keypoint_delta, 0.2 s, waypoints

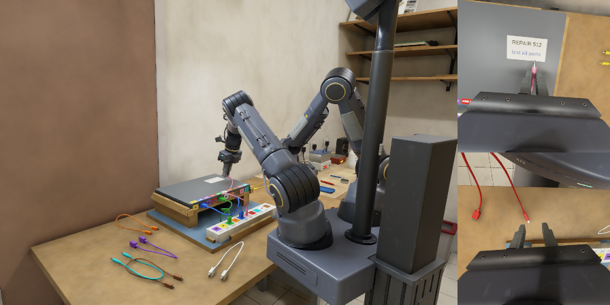R 256 429 1085, 6 99 -15, -61 -9 -79, 35. L -5 385 1321, -19 97 18, 68 0 73, 9. Base. Camera 543, 0 21 98, 100 -2 0

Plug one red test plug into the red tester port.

R499538486504495539547505518 L500500500495500493506500506 B501500500
